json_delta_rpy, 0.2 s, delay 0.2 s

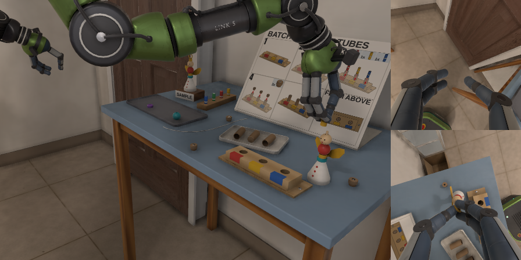R 466 -684 951, -8 -24 -97, -87 49 -5, 0, tips 0 -5 145, 12 7 146, -12 6 145. L 542 283 909, 57 10 -81, 51 -82 25, 30, tips 0 24 146, 12 -23 146, -12 -23 147. Base. Camera -231 -778 1185, 79 46 -39, 51 -86 2

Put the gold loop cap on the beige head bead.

{"right": {"position": {"x": 0.8, "y": -0.2, "z": -3.9}, "rotation": {"roll": 0.1, "pitch": -0.1, "yaw": 0.0}}, "left": {"grip": 0.24}}
